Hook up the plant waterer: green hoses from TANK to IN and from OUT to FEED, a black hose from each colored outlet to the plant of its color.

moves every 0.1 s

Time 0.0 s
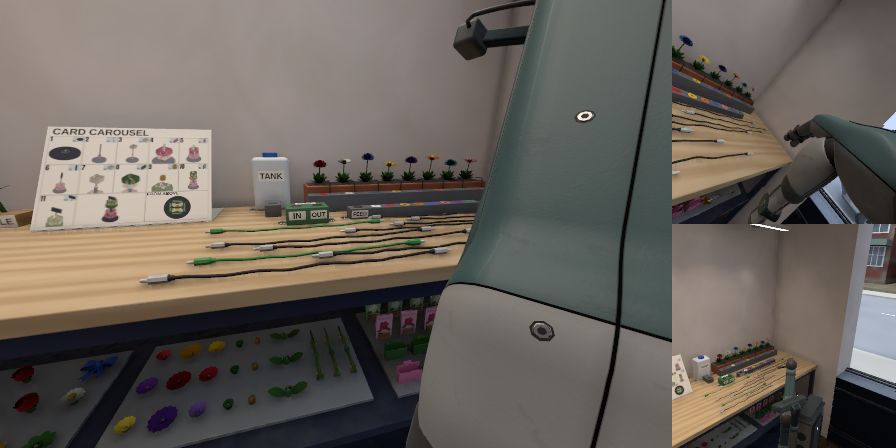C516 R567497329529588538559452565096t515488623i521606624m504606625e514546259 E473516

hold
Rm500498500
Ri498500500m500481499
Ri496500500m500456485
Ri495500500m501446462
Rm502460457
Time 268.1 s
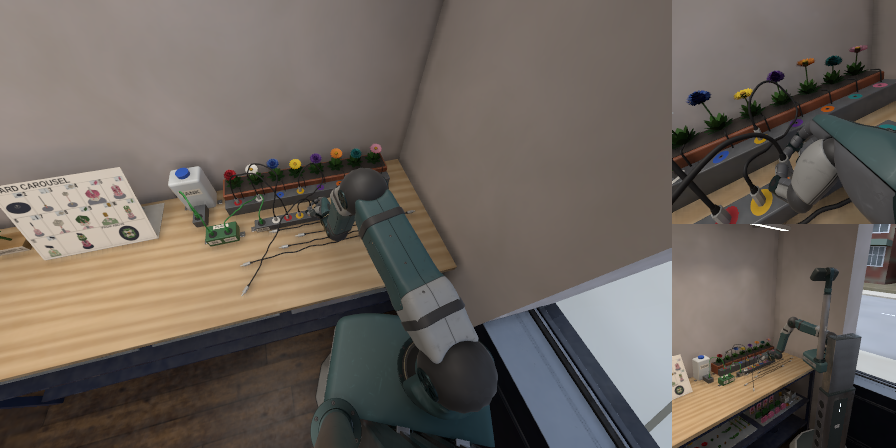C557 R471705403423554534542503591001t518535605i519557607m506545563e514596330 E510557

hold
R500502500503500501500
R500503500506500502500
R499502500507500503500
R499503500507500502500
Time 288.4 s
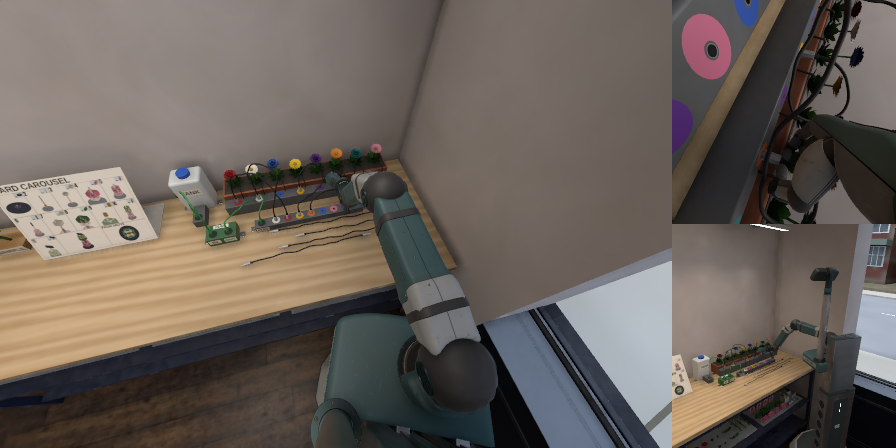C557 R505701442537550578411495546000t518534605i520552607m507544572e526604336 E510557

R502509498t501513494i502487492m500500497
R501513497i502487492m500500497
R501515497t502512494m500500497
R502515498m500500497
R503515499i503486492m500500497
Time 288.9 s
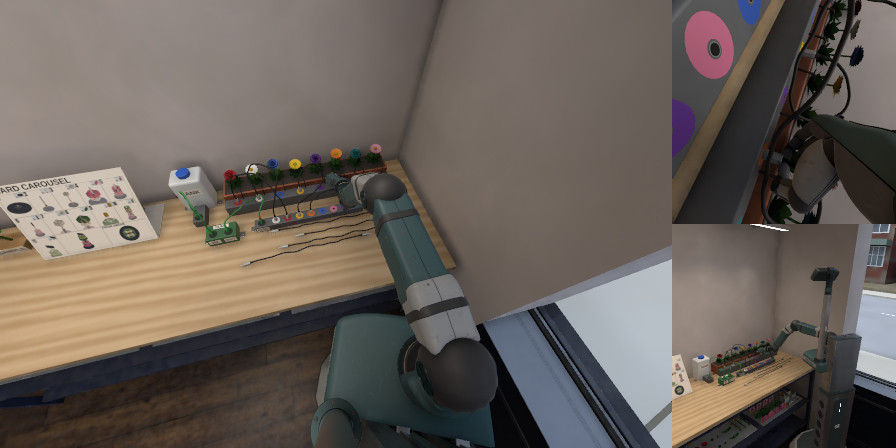C557 R505702443537549579411494546000t516536604i519552607m507544568e526606337 E510557

R501515499
R499515497m500500497
R500515495
R502515494m500500497
R504515495
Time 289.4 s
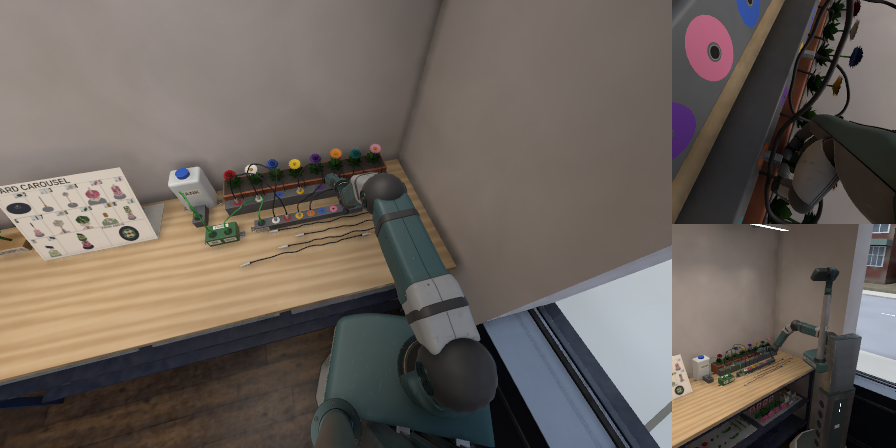C557 R505702442537550579411493546000t516536605i519552607m507544564e526605337 E510557

R505515496
R504515497
R502515498
hold
hold
R502514497
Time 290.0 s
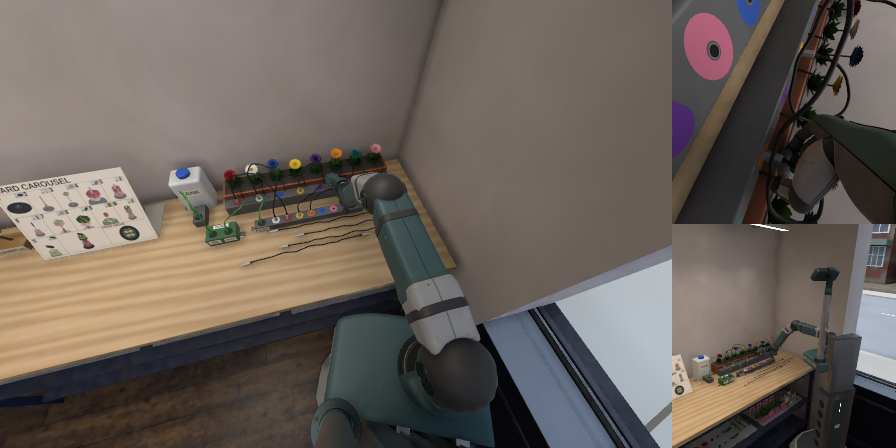C557 R505702443537550578411493546000t516536605i519552607m507544563e526605337 E510557

R502511497
R502507498m500501500
R502503498t503507497i502492495m500500502
R501499499t502499501i500504499m500499504
R501499499t501494501i499512500m499499509
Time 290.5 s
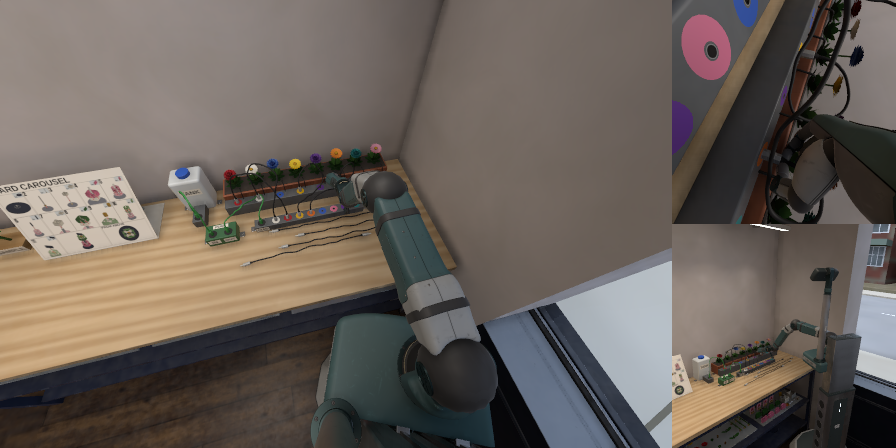C557 R505701442537550578411495546000t517536605i519552607m507544564e526604336 E510557

R501499499t500493502i498513501m499499505
Rt500493501m500500503
R500499500t500498500i499503500m500500503
R499497498m500500506
R498493494m500501506
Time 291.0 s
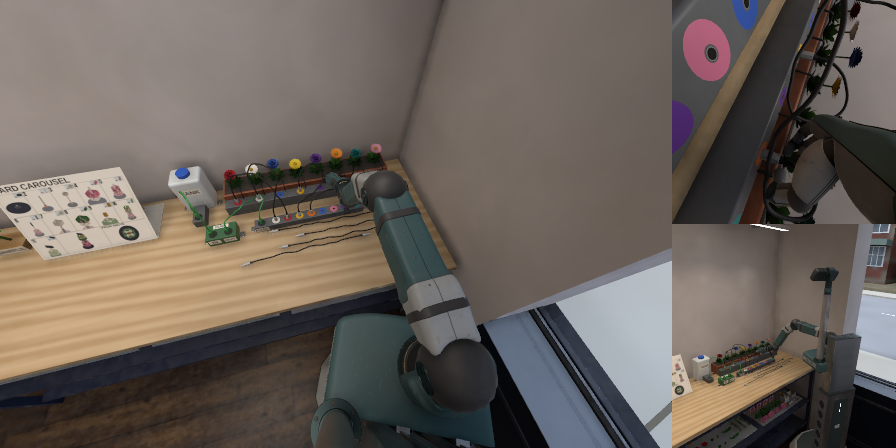C557 R505701441537550578411495546011t517528606i517566608m506543573e526603336 E510557

R495488489500499500500
R493483484500498500500m500501500
R492475476499498501500m500500498
R491466469497499503500
R492460464495500504500
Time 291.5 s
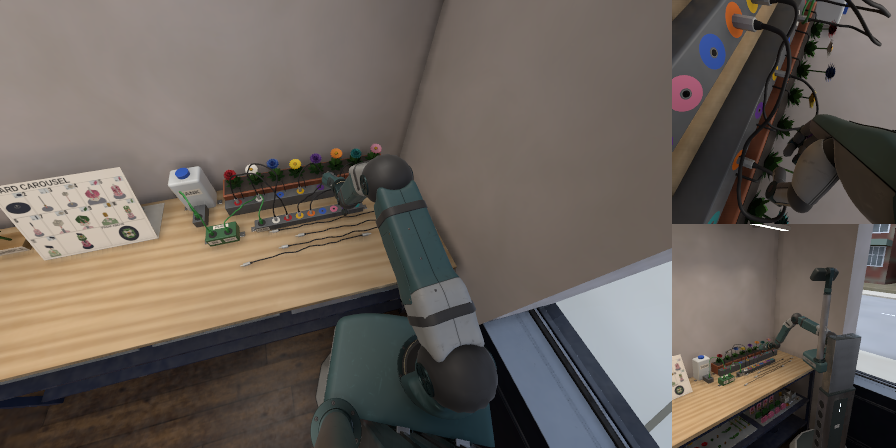C557 R501689430534552578410494543011t518529606i517566608m506544575e524586331 E510557

R495459461494501506500
R503464459491504509500
R512473459487508511500
R522490466485512513500
R530507473484515514500
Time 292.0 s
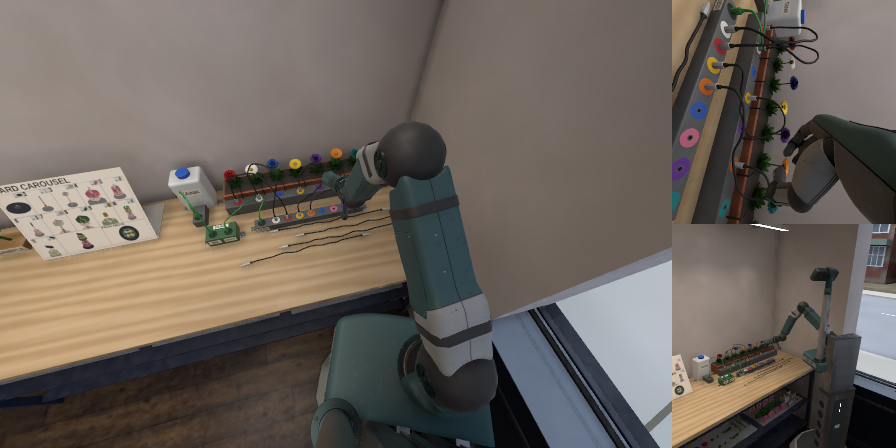C557 R504674408530571563417487554011t518529606i517566607m506544574e528561319 E510557

R533522478484517514500
R532531478485518513500
R531537478486518513500
R532540478486519513500
R531542478487519512500
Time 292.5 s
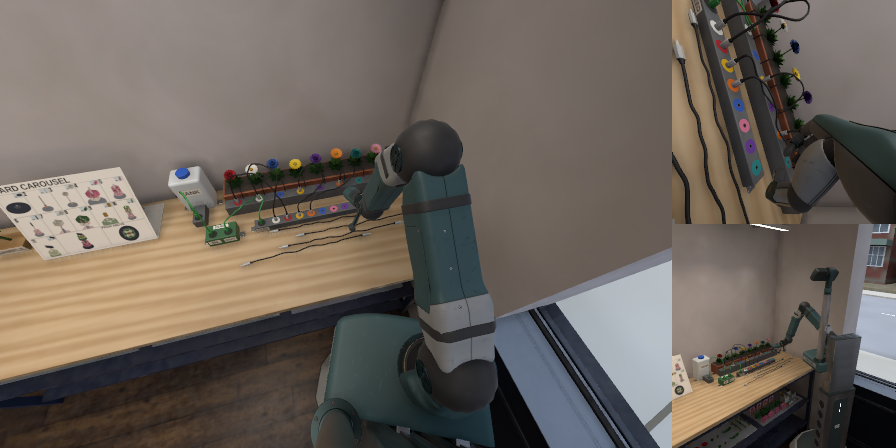C557 R521692394524592530444488582011t518529606i517566607m506544574e534564322 E510557

R530541479488519511500
R529538480488519511500
R527534481490519510500
R522527485492515508500
R516519489494511505500
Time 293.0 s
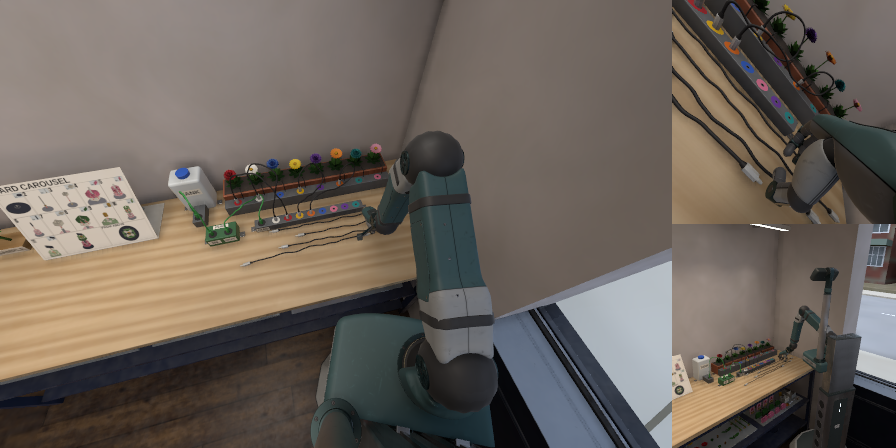C557 R534712382511599505476498597011t518529606i517566607m506544574e541574330 E510557

R509509495
hold
R501500500500500500500
hold
R499501500
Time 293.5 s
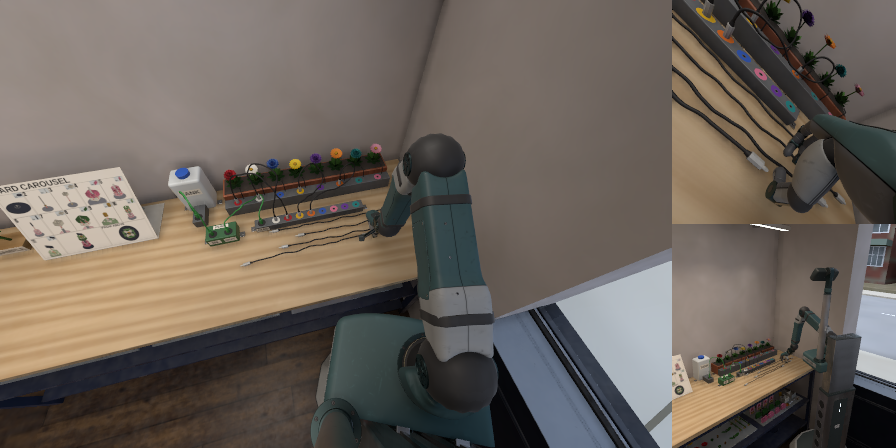C557 R537714381509600501481500598011t518529606i517566607m506544574e542576330 E510557

R494505498500499500500
R489509495500498500500
R487513494500497500500
R488516494500497500500
R491515496
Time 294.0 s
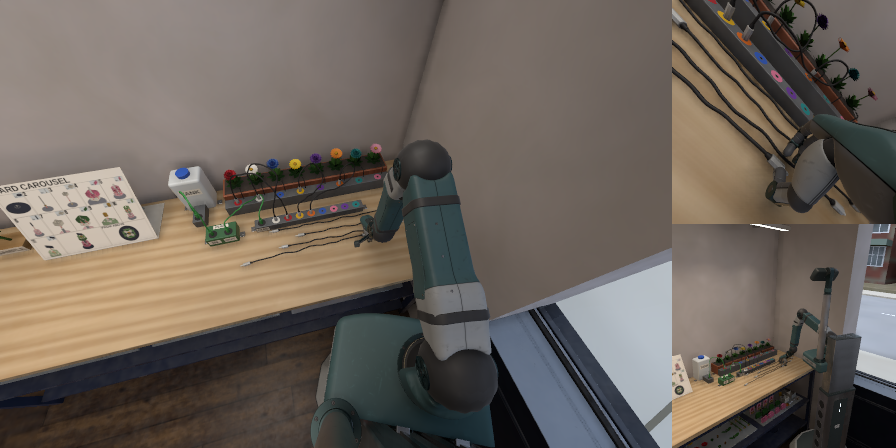C557 R531721378509600502477500597011t518529606i517566607m506544574e539580332 E510557

R495512498t500505500i501495500
R498509500
R499507500i500495500
Ri500495500
R499502500500500500500t500501500
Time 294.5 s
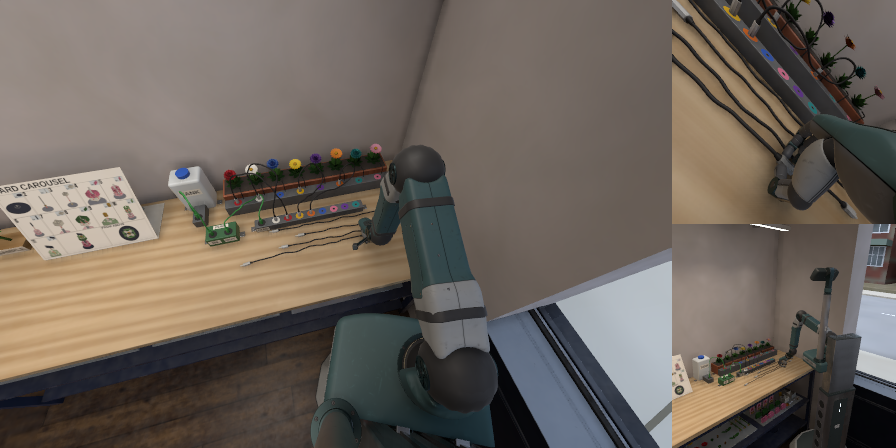C557 R530724379508600502477500597003t518534606i518560608m506544574e538585334 E510557

Rt500498500i500499500
R500503500t500500499i500497499m500500498
Rt500501499m500500497
Rm500500497
R500502500m500500497
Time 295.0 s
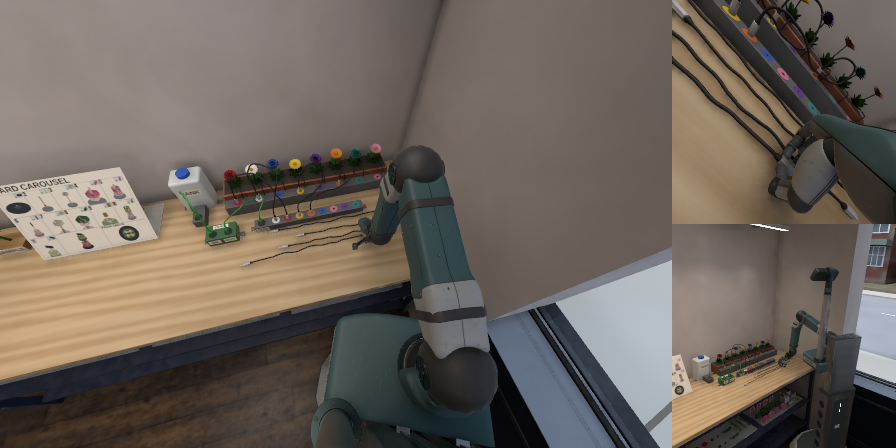C557 R530724379508600503477499597003t517533606i518559607m506544571e538585334 E510557

R500503500500498499500t500501500m500500497
R500503500504491494500
R499502500508483488500t500502500
R499502500510480485500
R499502499511481485500
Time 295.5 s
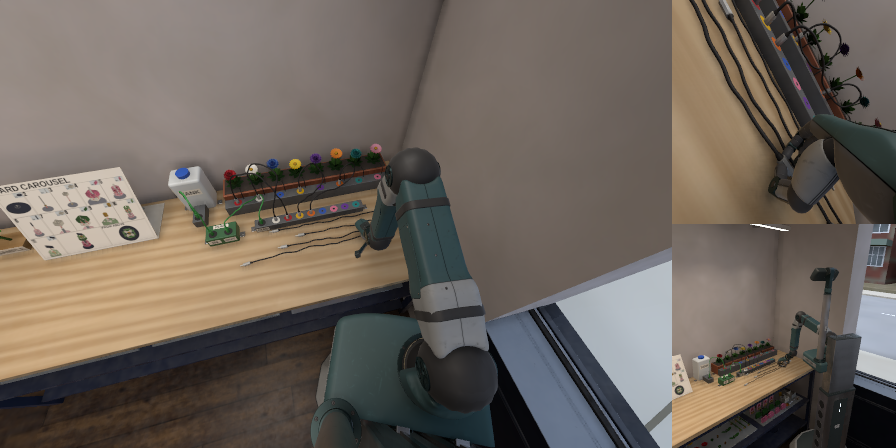C557 R530724380523596519454493588002t518534606i518558608m506544569e537587334 E510557

R500502499512481484500
R500503499512481483500
R500503499512482483500
R500503499512483482500
R500503499512483482500
